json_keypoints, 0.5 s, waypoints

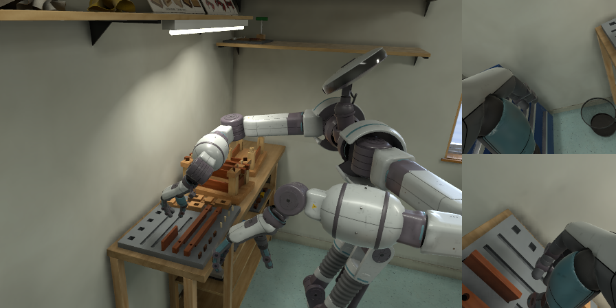R 738 24 140, -5 -21 -98, 97 -24 0, 22, tips 21 37 153, 30 79 155, 5 79 154. L 479 497 266, 0 0 -100, -100 0 0, 119, tips 22 14 152, 30 -130 154, 6 -130 154. Base. Camera 546 1305 920, -3 -93 -37, -100 2 2
{"right": {"points": [743.3, 49.3, 256.7, 717.2, 28.7, 139.5, 757.8, 18.8, 139.6], "thumb": [20.9, 37.0, 153.1], "index": [29.8, 79.2, 154.8], "middle": [5.4, 79.4, 154.3]}, "left": {"points": [479.0, 496.3, 385.7, 409.3, 496.5, 265.8, 548.3, 496.6, 265.6], "thumb": [21.5, 13.6, 151.9], "index": [29.9, -129.6, 153.6], "middle": [5.8, -130.2, 154.5]}, "base": [0.0, 0.0, 0.000]}

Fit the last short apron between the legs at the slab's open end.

{"right": {"points": [769.9, 103.6, 219.8, 741.9, 87.0, 102.4, 781.2, 72.5, 102.6], "thumb": [20.9, 37.2, 153.1]}, "left": {"points": [478.8, 496.4, 385.6, 409.1, 496.4, 265.7, 548.1, 496.5, 265.5]}, "base": [-0.1, 0.0, 0.000]}
